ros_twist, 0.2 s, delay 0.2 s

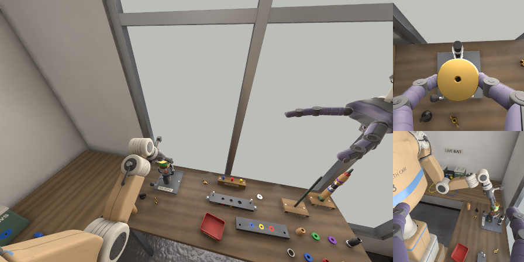R 375 -174 580, -23 92 -31, 97 24 -1, 126, tips 0 -74 146, 0 74 147. L 525 292 211, 51 0 -86, 0 -100 0, 43, tips 0 29 146, 0 -30 146. Base. Camera 102 18 740, 79 18 -58, 22 -98 0

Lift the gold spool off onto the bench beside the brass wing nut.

right_twist: {linear: {x: 0.001, y: -0.001, z: 0.000}, angular: {x: 0.00, y: 0.00, z: 0.00}}
right_gripper: {position: 0.126}
right_thumb: {thumb_x: 0.000, thumb_y: 0.000, thumb_z: 0.000}
right_index: {index_x: 0.000, index_y: 0.000, index_z: 0.000}
left_twist: {linear: {x: -0.165, y: -0.088, z: -0.012}, angular: {x: 0.00, y: -0.11, z: -0.23}}
left_gripper: {position: 0.029}
left_thumb: {thumb_x: 0.000, thumb_y: 0.000, thumb_z: 0.000}
left_index: {index_x: 0.000, index_y: 0.000, index_z: 0.000}
cmd_vel: {linear: {x: 0.000, y: 0.000}, angular: {z: 0.00}}
